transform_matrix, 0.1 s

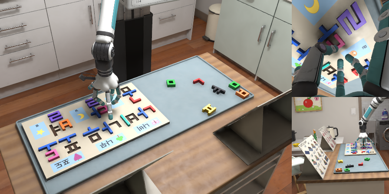R 551 -384 863, 0 0 -100, -6 100 0, 28, tips 0 -22 146, 110 -36 131, 12 17 146, -13 18 146, -110 -36 131. Base. Camera 1476 -678 1698, -68 35 -65, 45 89 1
matrix: -0.998 -0.058 0.000 0.551 -0.058 0.998 -0.001 -0.384 0.000 -0.001 -1.000 0.863; gripper: 0.028; thumb: 0.000 -0.022 0.146; index: 0.110 -0.036 0.131; middle: 0.012 0.017 0.146; ring: -0.013 0.018 0.146; little: -0.110 -0.036 0.131
base: 0.000 0.000 0.000

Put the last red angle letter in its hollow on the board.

matrix: -0.999 -0.049 -0.001 0.551 -0.049 0.999 0.000 -0.348 0.001 0.000 -1.000 0.873; gripper: 0.027; index: 0.112 -0.037 0.129; ring: -0.012 0.017 0.146; little: -0.113 -0.037 0.130
